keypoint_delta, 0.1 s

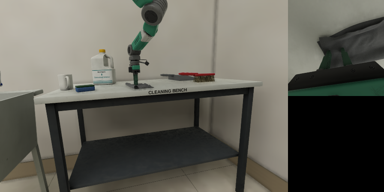R -61 95 1021, 0 100 0, 23 0 -97, 31. Base. Camera 970, -1 18 98, 100 4 0

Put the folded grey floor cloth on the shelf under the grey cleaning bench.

R500503500501500496499500504 B500500500
